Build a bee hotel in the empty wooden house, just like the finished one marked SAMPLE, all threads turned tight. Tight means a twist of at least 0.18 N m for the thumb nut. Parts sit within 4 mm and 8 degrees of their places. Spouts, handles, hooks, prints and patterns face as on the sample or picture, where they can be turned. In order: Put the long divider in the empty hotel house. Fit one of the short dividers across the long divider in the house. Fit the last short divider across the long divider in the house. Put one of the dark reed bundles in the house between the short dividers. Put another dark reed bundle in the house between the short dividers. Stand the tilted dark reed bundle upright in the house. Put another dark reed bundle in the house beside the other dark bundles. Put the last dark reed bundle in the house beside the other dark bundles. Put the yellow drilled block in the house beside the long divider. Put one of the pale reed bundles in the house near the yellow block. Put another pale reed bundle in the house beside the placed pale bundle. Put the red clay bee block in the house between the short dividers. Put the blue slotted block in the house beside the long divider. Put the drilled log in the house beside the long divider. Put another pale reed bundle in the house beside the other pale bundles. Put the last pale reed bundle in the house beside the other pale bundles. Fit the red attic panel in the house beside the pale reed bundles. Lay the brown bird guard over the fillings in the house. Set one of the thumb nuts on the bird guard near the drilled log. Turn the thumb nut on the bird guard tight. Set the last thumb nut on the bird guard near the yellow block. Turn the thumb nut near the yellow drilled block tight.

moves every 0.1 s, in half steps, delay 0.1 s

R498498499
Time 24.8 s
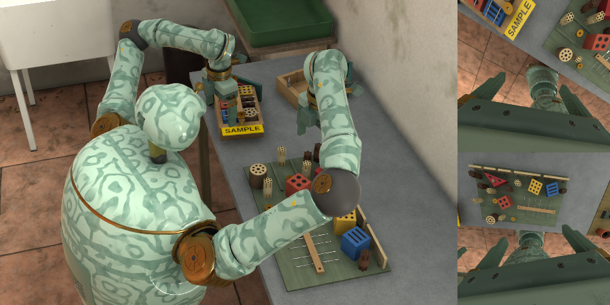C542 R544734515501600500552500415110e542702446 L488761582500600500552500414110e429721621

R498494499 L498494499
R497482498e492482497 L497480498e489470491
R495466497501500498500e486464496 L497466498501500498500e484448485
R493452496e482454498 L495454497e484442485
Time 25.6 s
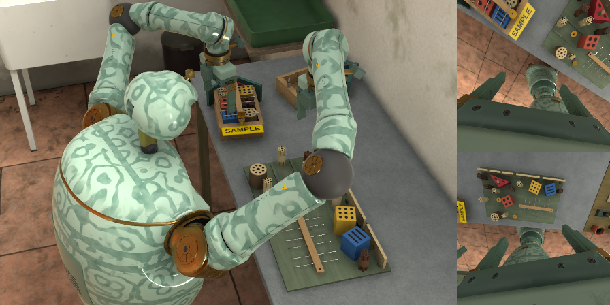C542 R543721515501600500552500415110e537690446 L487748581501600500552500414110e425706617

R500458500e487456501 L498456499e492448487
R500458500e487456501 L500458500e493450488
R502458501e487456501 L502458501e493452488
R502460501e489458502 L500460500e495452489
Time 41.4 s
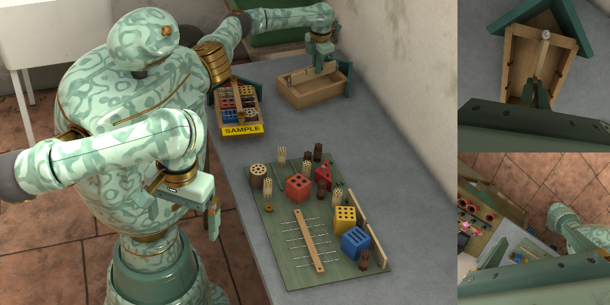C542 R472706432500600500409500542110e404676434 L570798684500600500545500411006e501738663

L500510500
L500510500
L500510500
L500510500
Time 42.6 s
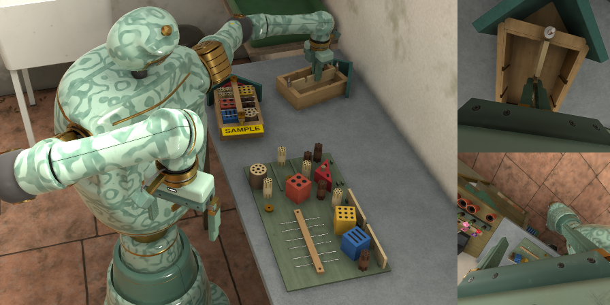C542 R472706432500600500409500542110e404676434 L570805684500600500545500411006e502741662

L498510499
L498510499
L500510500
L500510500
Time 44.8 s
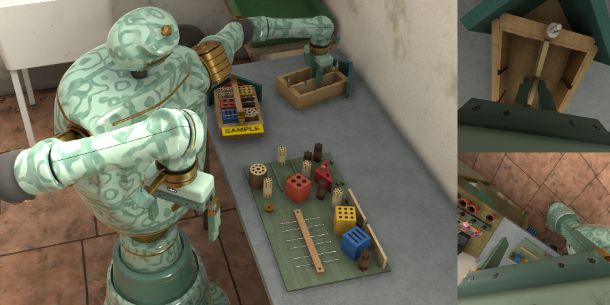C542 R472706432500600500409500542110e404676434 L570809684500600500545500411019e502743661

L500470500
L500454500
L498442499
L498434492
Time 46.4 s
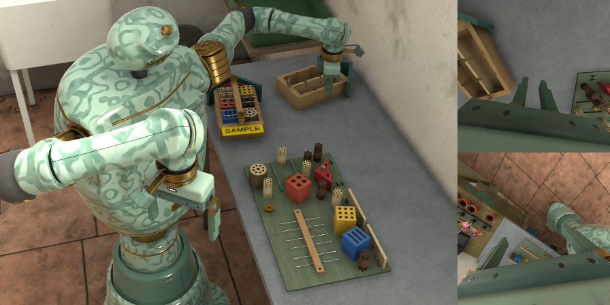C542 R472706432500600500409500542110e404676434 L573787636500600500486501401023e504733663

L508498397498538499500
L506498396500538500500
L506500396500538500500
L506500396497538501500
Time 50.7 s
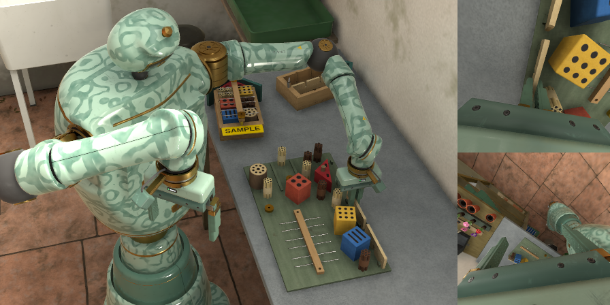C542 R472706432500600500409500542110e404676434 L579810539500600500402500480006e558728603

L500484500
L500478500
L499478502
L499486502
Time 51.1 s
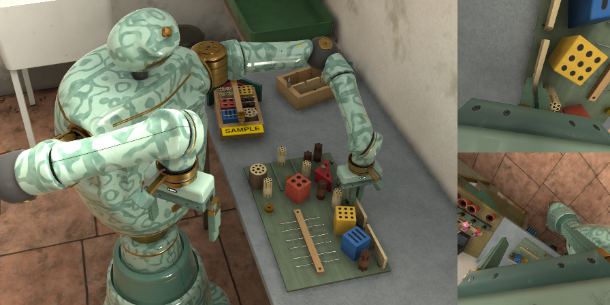C542 R472706432500600500409500542110e404676434 L579807538500600500402500480006e558727603

hold
hold
L498486499
L498470499
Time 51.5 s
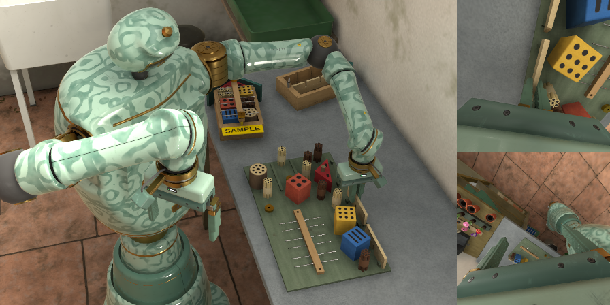C542 R472706432500600500409500542110e404676434 L579806539500600500402500480006e558726604

L499448502
L499430504
L498418513e493462522
L497416529e487462537
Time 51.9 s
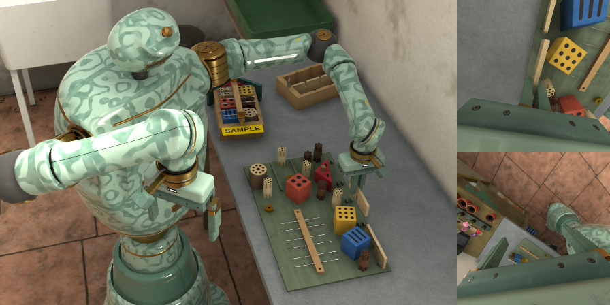C542 R472706432500600500409500542110e404676434 L579795539500600499402500480006e557722606

L495434562500498500500e480478559
L495460590502496501500e470494581
L494480604502494501500
L494492607502494501500
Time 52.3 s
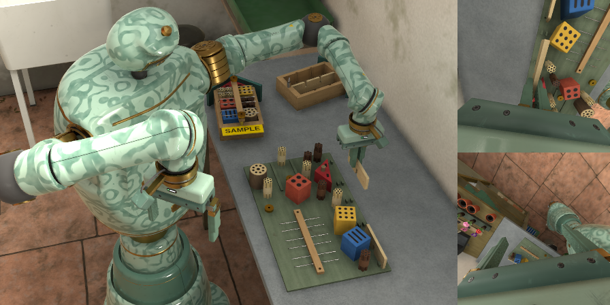C542 R472706432500600500409500542110e404676434 L579781551501600499402500478006e553717619

L494498607502494501500
L494500607502494501500
L493502608500494500500
L493502608500494500500
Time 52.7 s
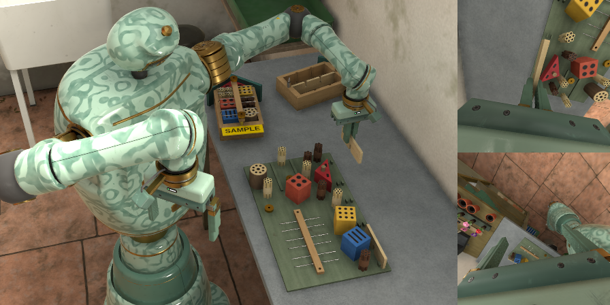C542 R472706432500600500409500542110e404676434 L578780574500600499404500474006e542721638

L493500608
L493500608502496501500
L493502608502494501500
L493500608503494499500e438530536
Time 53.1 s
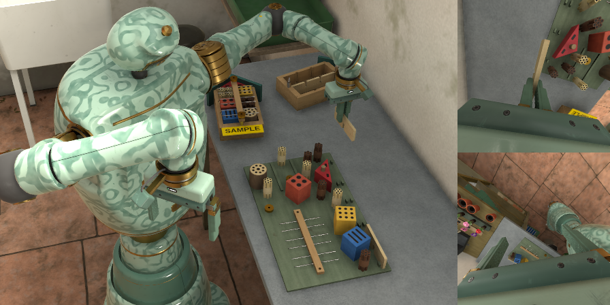C542 R472706432500600500409500542110e404676434 L576780598500600499404500470006e527728652

L493500608503494499500e439532531
L496500608502494501500
L496500608502494501500
L495500609501494498500
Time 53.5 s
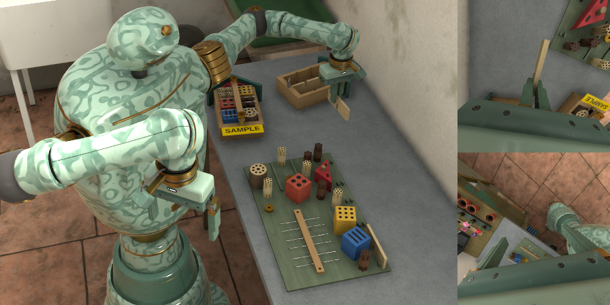C542 R472706432500600500409500542110e404676434 L575780621500600499406500466006e513734659

L493500608501494498500e459524511
L493500608502494501500
L495500609
L494500607503496499500e483510503
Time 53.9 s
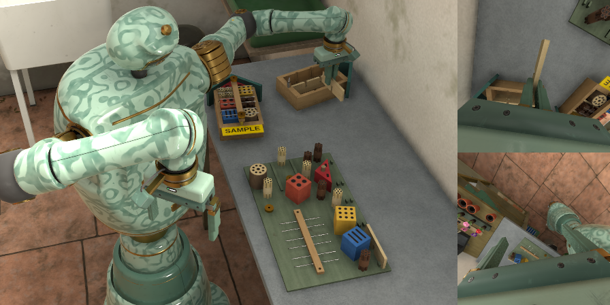C542 R472706432500600500409500542110e404675434 L574780645500600499407500462006e504738662

L494500607503494499500e491518499
L496500608501494498500
L495506605501494498500
L495514602503494499500
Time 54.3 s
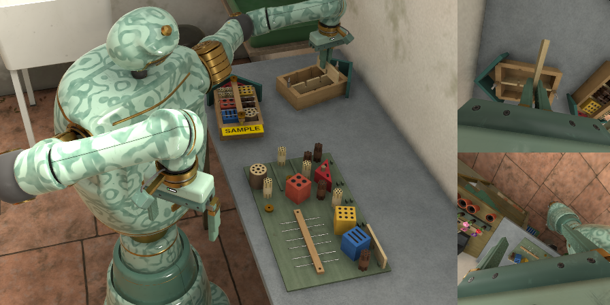C542 R472706432500600500409500542110e404676434 L573780668500600499409500459006e502740662

L495526583503494499500
L498536561e518518490
L500546540e514522490
L501552524e510520492
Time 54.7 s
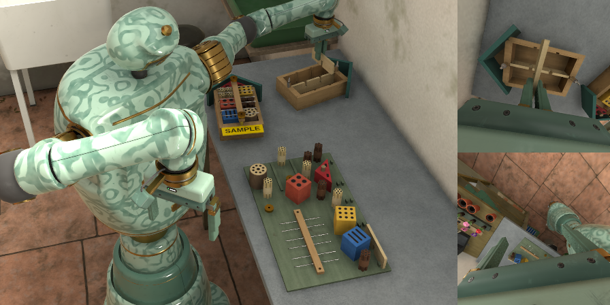C542 R472706432500600500409500542110e404676434 L572786687501600499411500455006e505743660

L499544512e503516495
L499532504e503516495
L499516502e501508498
L500504500500500500500
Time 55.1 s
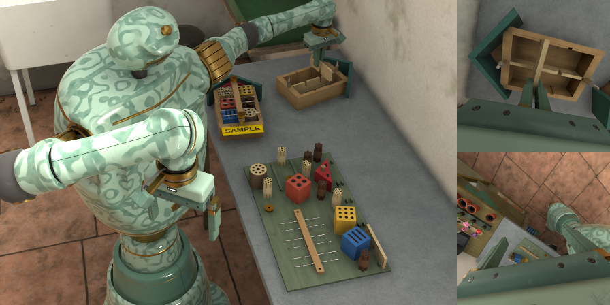C542 R472706432500600500409500542110e404675434 L572795690501600500411500455006e507747659

hold
hold
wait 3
L499502502
L499504502
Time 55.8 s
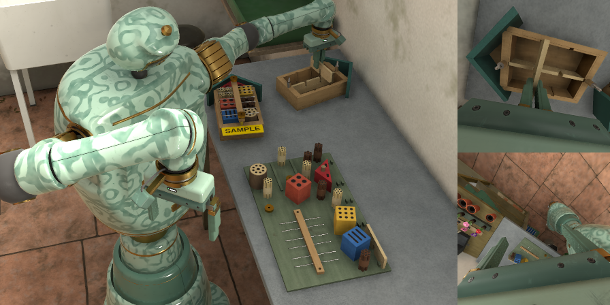C542 R472706432500600500409500542110e404676434 L572796690501600500411500455006e507747659

L502506501500498500500
L500508500
L500508500
L500508500
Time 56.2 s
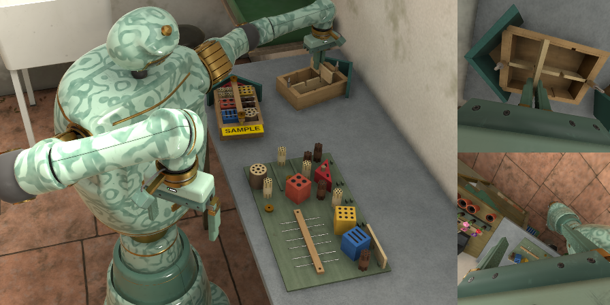C542 R472706432500600500409500542110e404676434 L572798690500600500411500455006e507747659

L500508500
L500510500
L500500500500500500500
hold
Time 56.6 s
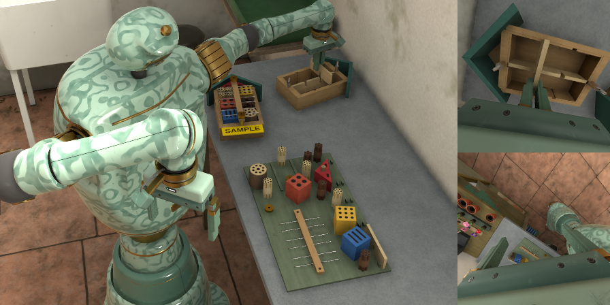C542 R472706432500600500409500542110e404676434 L572799690502600499411501455006e507747658

L500498500502500501500
hold
hold
hold
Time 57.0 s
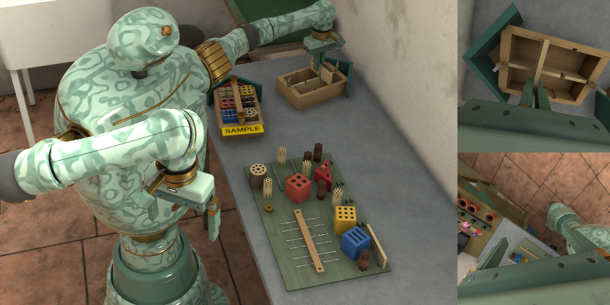C542 R472706432500600500409500542110e404676434 L572798690501600500411500455006e507747658

hold
L500500500502500501500
hold
L502500501
L502502501500502500500
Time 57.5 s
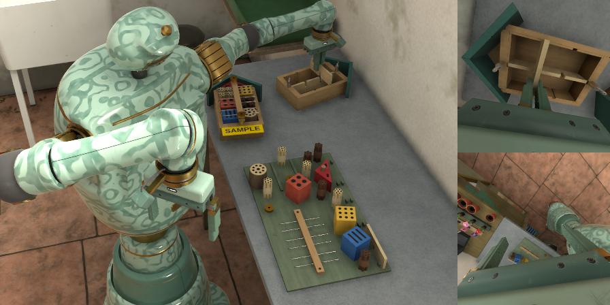C542 R472706432500600500409500542110e404676434 L572799690500600500411500455006e507747658

hold
L498500499
hold
L496500499
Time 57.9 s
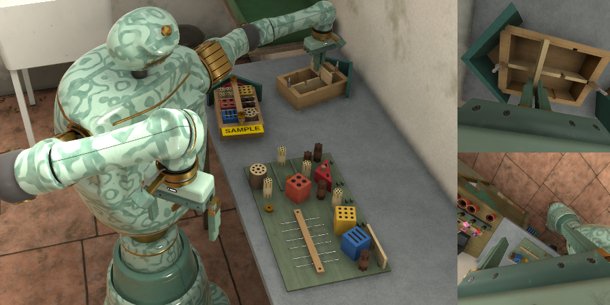C542 R472706432500600500409500542110e404676434 L572799690500600500410500455006e507747658

hold
hold
hold
L499500502
hold
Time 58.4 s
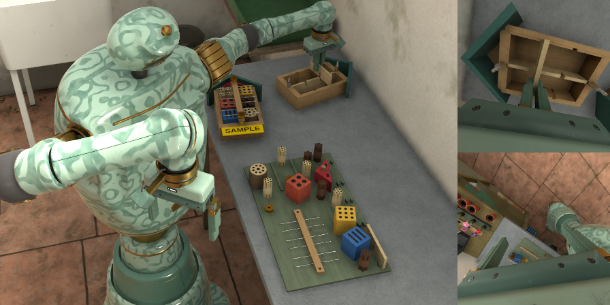C542 R472706432500600500409500542110e404676434 L572799690500600500411501455006e506747659

hold
hold
L500502500
L500506500
hold
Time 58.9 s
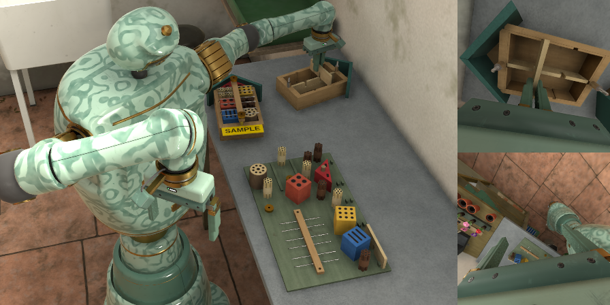C542 R472706432500600500409500542110e404676434 L572800690500600500410500455006e507747658

hold
hold
L500506500
L500512500
L497516501
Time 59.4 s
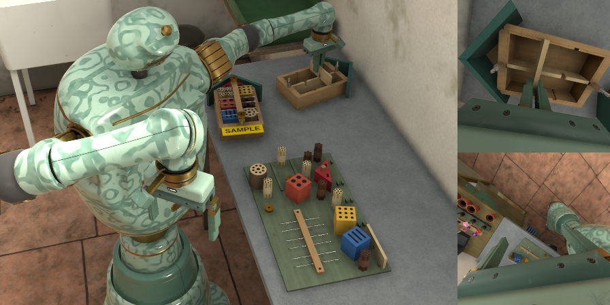C542 R472706432500600500409500542110e404676434 L572800690500600500410500455006e507748658

L499524502
L499530502
L497530501
L497530501
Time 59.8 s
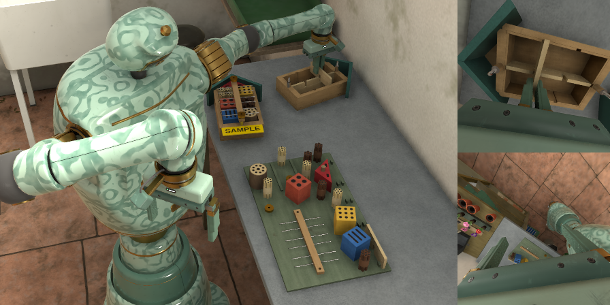C542 R472706432500600500409500542110e404676434 L572802690501600500410501456006e507748658

L499532502
L499532502
L497534501
L497542501
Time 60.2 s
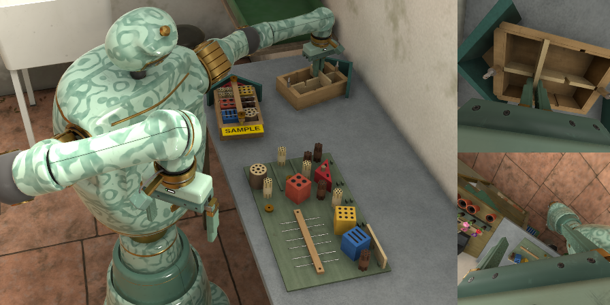C542 R471706431500600500409500542110e404676434 L572805690501600500410501456006e508749657

L497546501
L499528502
hold
hold
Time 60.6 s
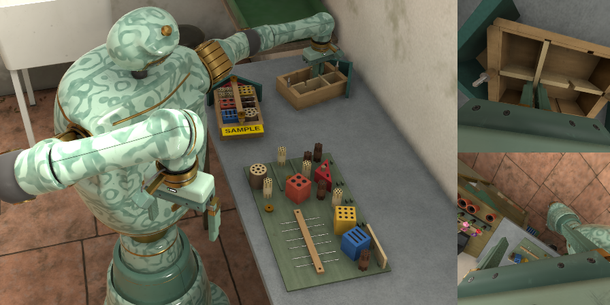C542 R472706432500600500409500542110e404676434 L573809690501600500410500455006e508750657

hold
L502502501500500500500
hold
hold
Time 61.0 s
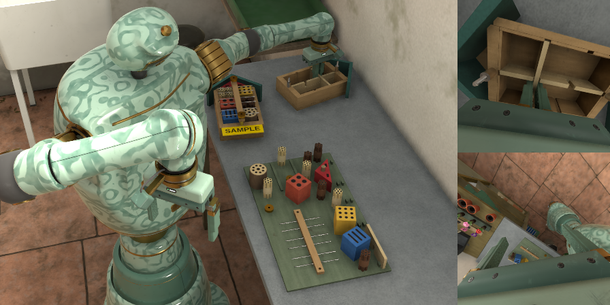C542 R472706432500600500409500542110e404676434 L573809690501600500410501456006e508750657

hold
L500500500
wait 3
L500500500500500500513
hold
hold
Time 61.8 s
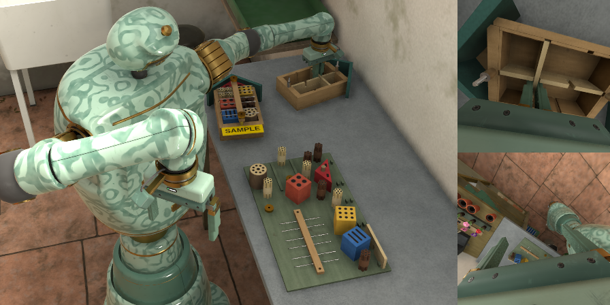C542 R472706432500600500409500542110e404676434 L573809690501600500410501455012e508750657

hold
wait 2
L497492501
L497482501
L497464501
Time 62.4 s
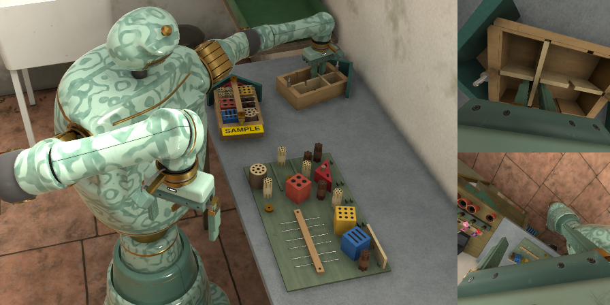C542 R472706432500600500409500542110e404676434 L573809690501600500410501456019e508750657

L498448499
L499438497
L501436491502500501497
L503440463e490488508
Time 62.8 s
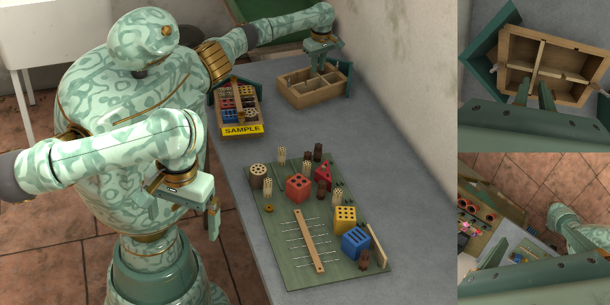C542 R472706432500600500409500542110e404676434 L572798690501600500410501456019e506746659

L505448434499502502500
L508466412
L508484400499504502500
L506496396497506501500
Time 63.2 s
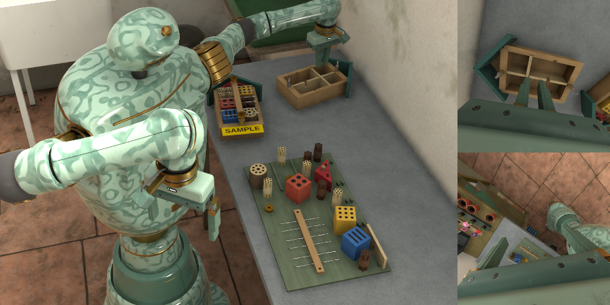C542 R472706432500600500409500542110e404676434 L574787677500600501410501456016e503743661

L507500395e500498500
L507502395498504499500e511496498
L510502394500504500500e519490496
L507502395499504502500e528486494
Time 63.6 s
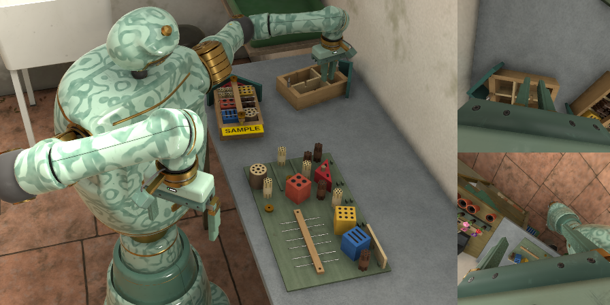C542 R472706432500600500409500542110e404676434 L575787655501600501409501460016e503741661

L507500395497504501500e534484492
L507500395497504501500e538482489
L509500396497504501500e546480485
L509502396497504501500e552480479
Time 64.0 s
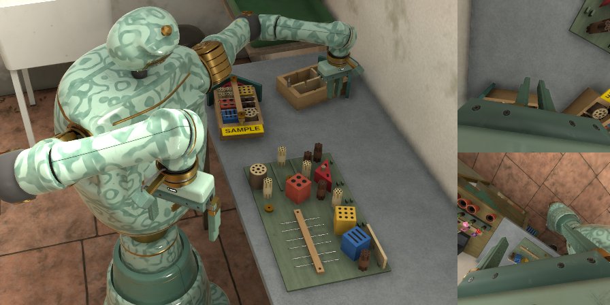C542 R472706432500600500409500542110e404676434 L577787632500600501407501462016e510738660

L509502396498504499500e554478476
L509500396498504499500e561472469
L507500395499504502500
L507498395497504501500
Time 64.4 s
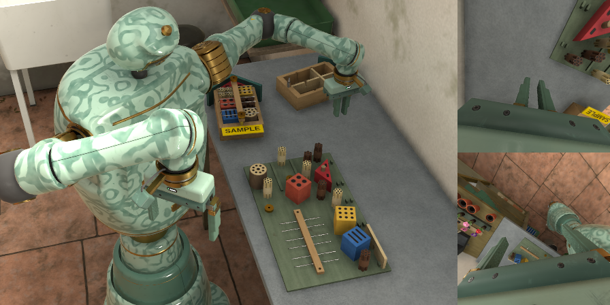C542 R472706432500600500409500542110e404676434 L579787609500600501406501465016e522732654

L509500396498504499500
L509500396498504499500
L509500396498504499500
L509498396498504499500
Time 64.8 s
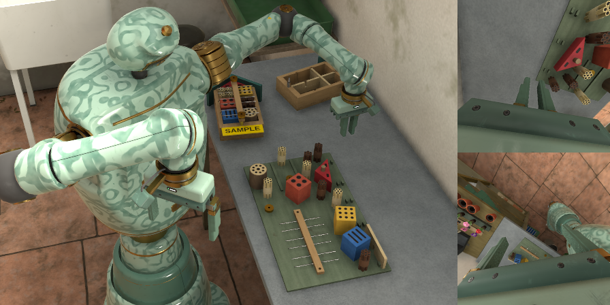C542 R472706432500600500409500542110e404676434 L580787586500600501405500468016e537724643

L510498398500504500500e557466420
L511498397498504499500e552464414
L511498397498504499500
L509500396498504499500
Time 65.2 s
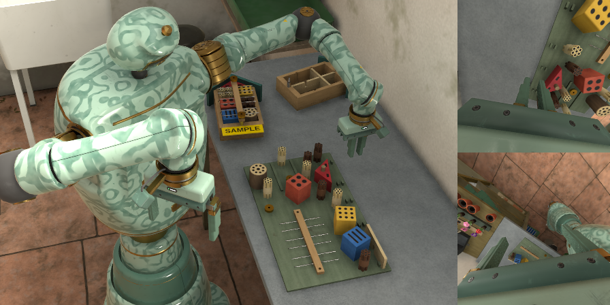C542 R472706432500600500409500542110e404676434 L582788563500600501404500471016e550717625

L509500396498504499500
L511498397498504499500
L511498397498504499500
L509498396498504499500
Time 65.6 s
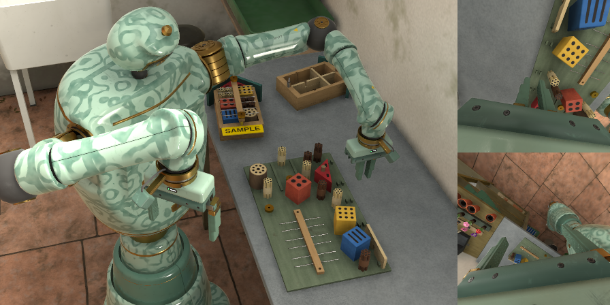C542 R472706432500600500409500542110e404676434 L584788540500600501403500474016e557714604

L511498397498506499500
L512500395
L511502397498504499500
L510508406499506497500
